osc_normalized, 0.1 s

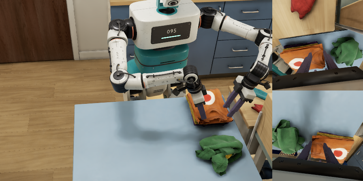R 461 55 915, 4 34 -94, -98 18 3, 50. L 483 182 916, -9 -33 -94, 98 -18 -3, 50. Base. Camera 1442 -594 2037, -71 23 -66, 30 96 2

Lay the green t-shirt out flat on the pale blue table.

[0.038, -0.005, -0.001, -0.011, -0.034, 0.001, 0.21, 0.033, 0.000, -0.001, -0.003, -0.035, 0.000, 0.22, 0.000, 0.000, 0.000]
